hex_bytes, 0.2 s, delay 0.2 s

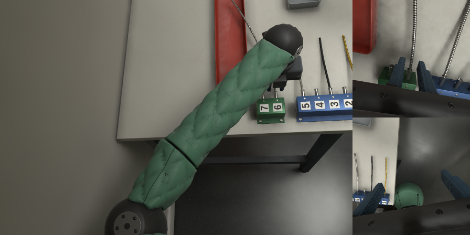R 441 594 590, 0 100 0, 94 0 33, 110. L 105 811 399, 0 100 0, 100 0 -3, 24. Camera 1672, -21 91 37, 97 23 0

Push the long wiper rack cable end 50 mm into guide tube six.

800800800800800800000815804650800800800C7A
